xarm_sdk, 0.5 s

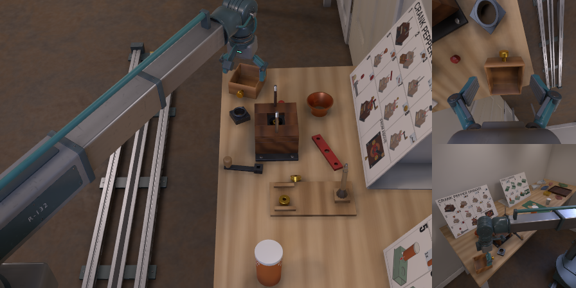R 785 -526 67, 8 -3 -100, 36 93 0, 96. Camera -441 -549 1096, 68 7 -73, 3 -100 -7
arm.set_servo_cartesian([785.0, -526.4, 66.5, 179.8, 4.6, 158.8])
arm.set_gripper_position(850)

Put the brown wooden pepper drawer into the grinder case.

arm.set_servo_cartesian([785.9, -524.7, 29.9, 179.8, 4.6, 158.8])
